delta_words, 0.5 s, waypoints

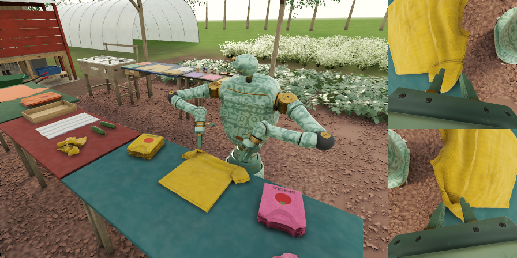R 26 725 1114, -2 89 -46, -18 -45 -87, 36. L 271 715 940, -43 89 -14, 78 45 43, 36. Base. Camera 786, -1 48 88, 100 2 0

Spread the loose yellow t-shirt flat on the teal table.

R left 33 up 47 near 18 tipaway 7 cw 28 tipright 12 open 3 L left 33 up 44 near 22 tipaway 13 ccw 28 tipright 4 open 3 B500500500
